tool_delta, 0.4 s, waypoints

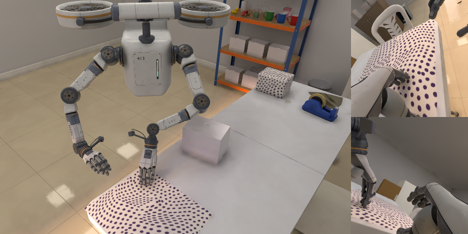R -297 889 850, 64 52 -57, 27 -84 -47, 60, tips 15 10 125, 21 84 126, 4 84 126, -12 85 122, -28 87 109. L -125 939 878, 1 100 1, 19 -1 98, 91, tips 15 4 125, 21 -101 125, 4 -102 125, -12 -100 122, -28 -100 105. Camera 1694, 1 57 82, 100 -2 0

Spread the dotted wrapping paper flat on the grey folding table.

R500500500500500500499t500500500i500500500m500500500r500500500l500501501 L499496501499500500487t500492502i500507501m500505501r500506500l500504502
